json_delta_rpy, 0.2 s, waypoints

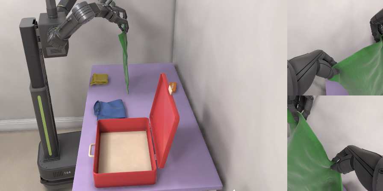R 494 -110 475, 22 2 -98, 97 9 22, 0, tips 12 35 105, 19 44 106, 2 42 107, -11 38 102, -23 39 92. L 515 66 491, 17 -23 -96, -95 21 -22, 0, tips 12 -36 104, 18 -46 106, 3 -44 105, -10 -38 103, -23 -40 92. Base. Camera 166 -1968 1097, 21 84 -51, 97 -24 0

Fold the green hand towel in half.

{"right": {"position": {"x": -35.0, "y": 5.7, "z": 7.8}, "rotation": {"roll": -0.3, "pitch": 1.4, "yaw": -1.0}, "thumb": {"thumb_x": 5.2, "thumb_y": 32.9, "thumb_z": -19.0}, "index": {"index_x": -3.3, "index_y": -18.7, "index_z": -9.0}, "middle": {"middle_x": 3.1, "middle_y": -12.5, "middle_z": -7.2}, "little": {"little_x": 0.5, "little_y": 0.3, "little_z": -0.3}}, "left": {"position": {"x": -26.0, "y": 7.8, "z": -4.7}, "rotation": {"roll": 8.1, "pitch": 0.0, "yaw": -4.4}, "thumb": {"thumb_x": 4.9, "thumb_y": -28.6, "thumb_z": -16.8}, "index": {"index_x": -1.8, "index_y": 19.7, "index_z": -9.0}, "middle": {"middle_x": 0.9, "middle_y": 9.1, "middle_z": -4.7}, "ring": {"ring_x": 0.0, "ring_y": 0.1, "ring_z": 0.0}, "little": {"little_x": 0.1, "little_y": 0.0, "little_z": 0.0}}}
